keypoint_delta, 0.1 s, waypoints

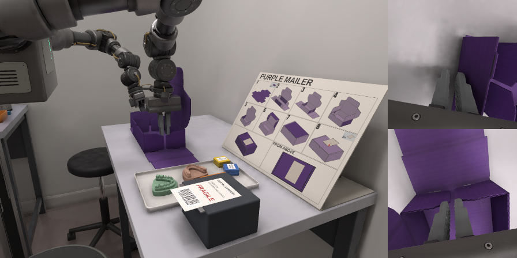R -101 260 818, 0 100 0, -92 0 -40, 9. L -218 297 1110, 34 91 -24, 29 -34 -89, 10. Base. Camera 330, 0 29 96, 100 0 0

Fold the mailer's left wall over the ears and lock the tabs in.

R503508498502501502494501499 L506476498505492480495506510 B500500500
